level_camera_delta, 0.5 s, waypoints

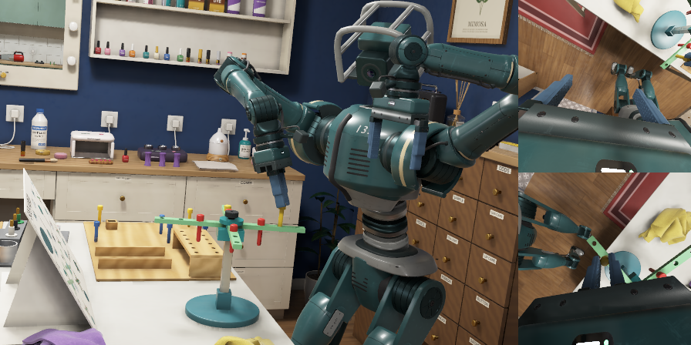R 85 330 1519, 30 94 -15, -36 -3 -93, 15. L 284 185 1352, 0 100 0, -54 0 84, 110. Base. Camera 603, 2 17 98, 100 -10 0

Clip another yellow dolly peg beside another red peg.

R500514501500500500485
